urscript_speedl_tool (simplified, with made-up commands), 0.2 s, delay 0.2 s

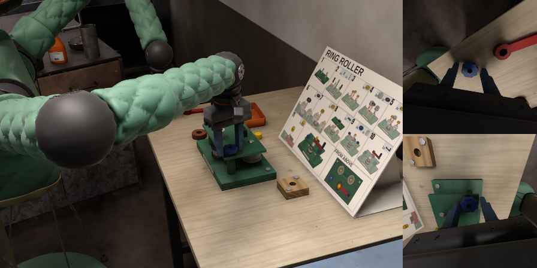R 25 601 1067, 0 100 0, -88 0 -47, 45. L -173 682 1483, 0 100 0, 87 0 -49, 50. Camera 700, -4 46 89, 100 8 0

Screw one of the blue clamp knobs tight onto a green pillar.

right: speedl(in_tool([0.003, -0.001, 0.000, 0.04, -0.02, -1.22]), a=5)
right: rq_move(242)
left: speedl(in_tool([0.000, 0.000, 0.000, 0.00, 0.00, 0.00]), a=5)
left: rq_move(138)
